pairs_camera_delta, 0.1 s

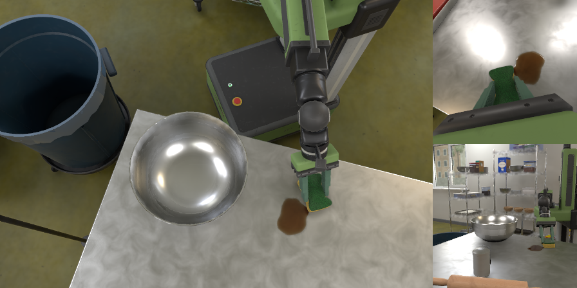R 271 136 1037, 17 78 60, -96 26 -7, 47. Camera 1053, -1 -33 -94

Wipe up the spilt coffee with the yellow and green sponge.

position x=-16 y=+48 z=-16 rotation rx=+0.2 ry=+3.7 rz=+12.0 grip=-3
